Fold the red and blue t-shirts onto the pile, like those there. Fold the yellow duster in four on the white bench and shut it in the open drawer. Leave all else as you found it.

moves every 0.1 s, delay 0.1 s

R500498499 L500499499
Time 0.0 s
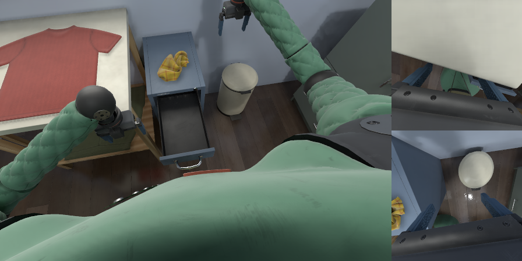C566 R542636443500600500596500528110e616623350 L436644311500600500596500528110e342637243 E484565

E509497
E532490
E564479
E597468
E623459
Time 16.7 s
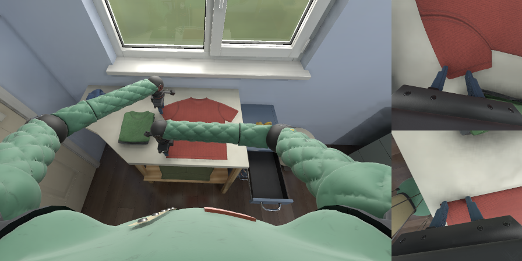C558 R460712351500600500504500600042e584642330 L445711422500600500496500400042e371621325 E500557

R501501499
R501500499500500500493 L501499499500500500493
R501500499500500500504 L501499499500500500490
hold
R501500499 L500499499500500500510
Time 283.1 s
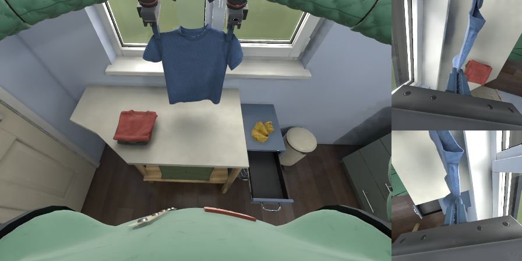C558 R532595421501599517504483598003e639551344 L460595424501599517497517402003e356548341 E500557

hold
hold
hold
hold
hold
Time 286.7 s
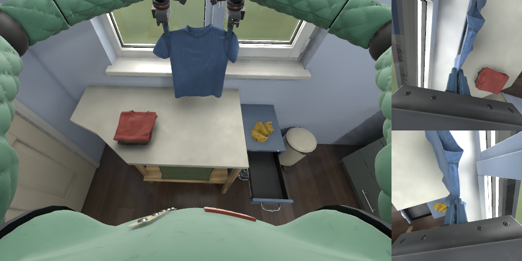C558 R538609451501598517504483598003e628556350 L465609453500599517497517402002e375554353 E500557

hold
hold
R500504492501500500500 L500505492502499500500
R500512484503499500500 L500512484503499500500
R500520477504500500500 L500519477504500500500
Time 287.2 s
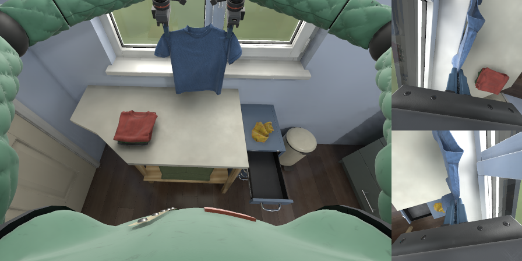C558 R538610449501598518503482598003e629557350 L465610452500598518497518402002e374555352 E500557

R500524473505500500500 L501523473505500500500e489514492
R500527471505500500500 L500528470505500500500e488516491
R499526472505500500500 L500526471505500499500e490516492
R499527472506500500500 L499528472505500499500e490518491
R499528472506500500500 L498528473506500500500
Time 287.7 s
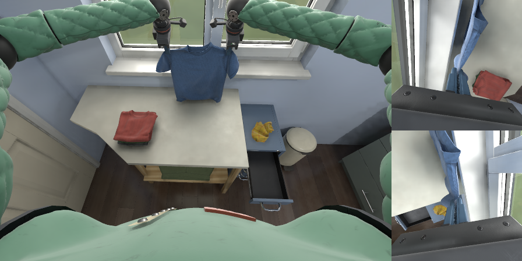C558 R537623436501596527503473596003e638564343 L466624438501596527498527404002e364561346 E500557

R499528472505500500500 L499528472506500500500
R499528471505500500500 L499528471506500500500
R498527472506500500500e506515492 L499527472506500500500
R499528471506500500500 L499528471506500500500
R499527472506500500500 L499527471505500500500
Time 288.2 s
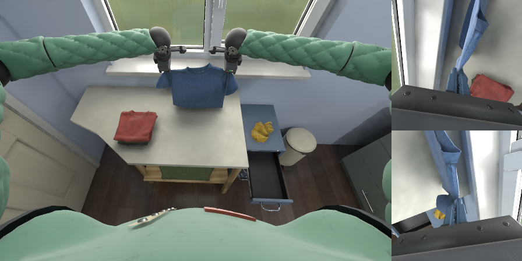C558 R537640421501593538503462593003e645572336 L465640424501592538498538408002e356570339 E500557

R499527472506500499500 L499527472505500500500
R499528472506500499500 L499528472506500500500e495518491
R499527472506500500500 L499527472506501500500e496518491
R499528471506500500500 L499528471506501500500e496520490
R499527472506500500500 L499527471506500499500e497520490
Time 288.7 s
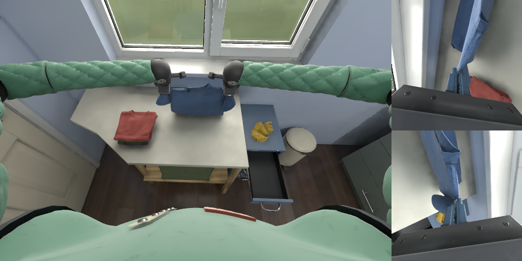C558 R536656406501588548503452588003e649582330 L465656409501588548497548412002e351579333 E500557

R499527471506500500500 L499527471507499499500
R499526471507500500500 L499526472507500500500
R500527471507500499500 L499527472507500500500
R499527472507500499500e498520492 L499527472507500500500
R499527472507500500500 L499528471507500500500
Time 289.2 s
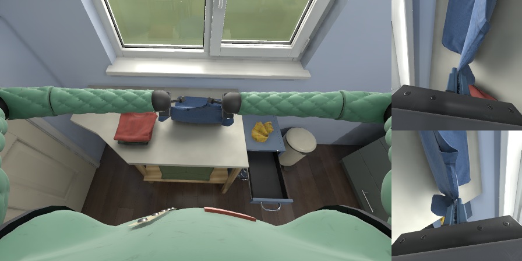C558 R536673390502581559502441580003e652595322 L464673392502580559498559420002e347593324 E500557

R499526472507500500500 L499526472507500500500
R499527471507500500500 L499526472508500500500e501522488
R499527471508500500500 L499527471508500500500e502522488
R499526471508500500500 L499526471507500500500e502523487
R499526470507500499500 L499526470507500500500e502523486
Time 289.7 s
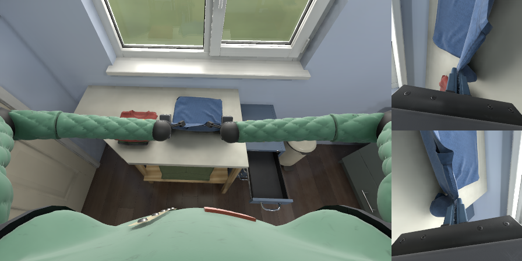C558 R536687376502573569503431573003e652605316 L464687379502572569498569428002e347603318 E500557

R499524470507500499500 L499525470507500500500e503523485
R499524470507500500500 L499524470507500500500e503522485
R499524469508500500500 L499523468508500500500e504523485
R500522468509500500500 L499522468509500500500e504523485
R500519470509500500500 L499520470509500500500e505521485
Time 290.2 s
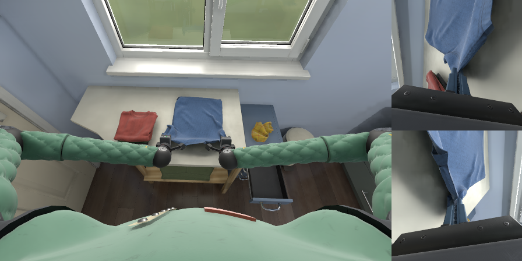C558 R535701361502563578502422563003e649618309 L463701363502563578498578437002e348616309 E500557

R499515473509500500500 L499515474509500500500e505518486
R499512478507500499500 L500511478507500499500e504514490
R499509484505500499500 L500509483506500499500
R500504492503501500500 L500504492
hold
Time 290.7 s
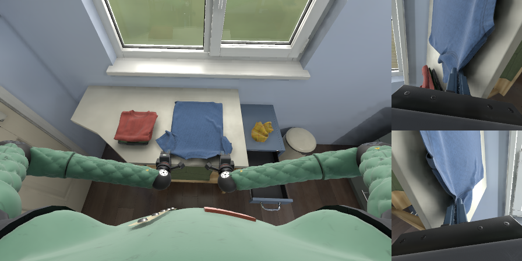C558 R534709348502551586501414551003e647628303 L463709350503550586499586450002e349625302 E500557

L500499499
hold
R500498499
hold
R501498498
hold
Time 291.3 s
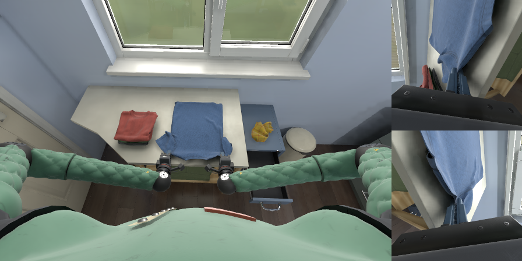C558 R535710347503550587502413550003e646629302 L463710350503550587499587450002e349626302 E500557

hold
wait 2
R500497500500500500515 L498496499500500501515
R499494497 L497493495
R499492479e501501498 L498492478
R499492463500500500503e502504492 L498492464500500499518
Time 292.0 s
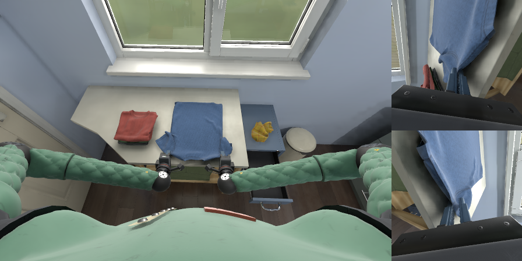C558 R535709347503550586502414550018e647628301 L462709349502550586498586450002e349625301 E500557

R501489471495504504500 L498489472495497496500
R503487487490507508503 L496486490490493493521
R506485498488508510500 L495484501488491491500
R508483501488509510500 L493483503487491491503
R510481500488509510500 L490481502487491491500e485480501
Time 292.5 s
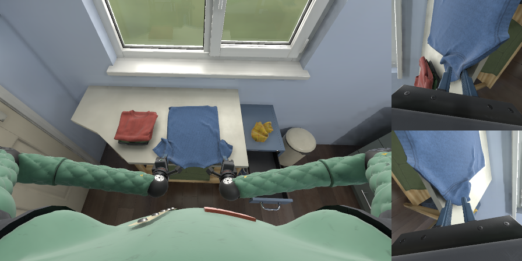C557 R536703336504561579515421560024e651627298 L460703340500561580511579440023e344623297 E500557

R511480498487509510505 L489480502487491490500
R512481498487509510500e517479498 L488481502487491491500
R512482498488509510500e517479497 L488482502487491491504
R511484499488510509500e514481498 L490484504487490492500
R511486502488511507503 L491486505487489493500
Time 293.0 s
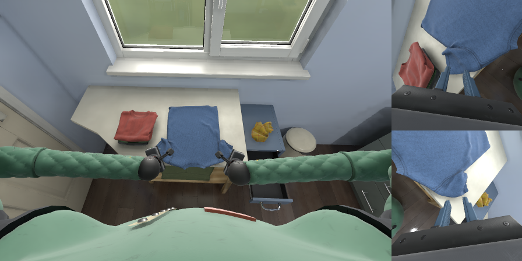C558 R542693336503579561540443572029e661617294 L454693341501579562535558426031e335612295 E500557

R511488505488512506500 L492487508488488494500
R511488508488513506500 L491488510488487495500
R512489511488513506500 L491489512488487496500
R512489514488513506503 L491488515488487496504
R512490516488513505500 L492489517488487495500
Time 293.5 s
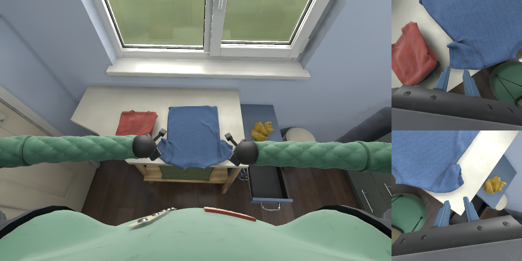C558 R548686339504591541563466570032e666609294 L449687346498591541558535426031e332605296 E500557

R512490518488512505500 L492491518488488495505e500488511
R512491519489511505500 L492492518489489496500
R510493517491510504500 L493493517490490497500
R508495514493509503500 L495494513492492497500
R506495510494506503500 L496495510494494497500
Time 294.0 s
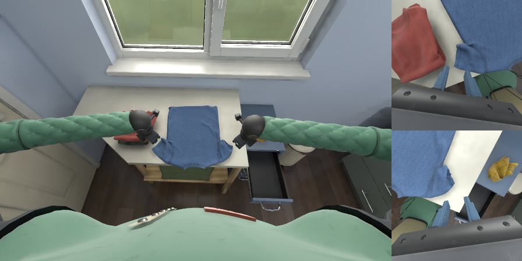C558 R554682349502598520580487559035e669602295 L445682356499598520576514436036e331600300 E500557

R503497505497503502500 L498497504497496499500
R501498501
L500499499
hold
hold
